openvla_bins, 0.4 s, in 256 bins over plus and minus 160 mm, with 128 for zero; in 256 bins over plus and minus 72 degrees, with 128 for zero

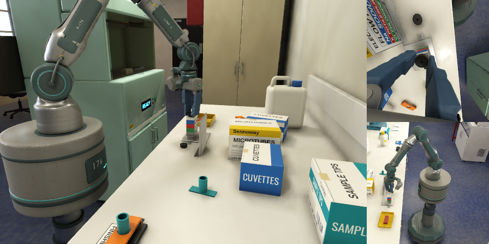R 22 -40 1072, 1 96 30, -67 -21 71, 28. Camera 399, -1 -95 -30

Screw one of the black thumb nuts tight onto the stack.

138 127 130 129 213 155 54
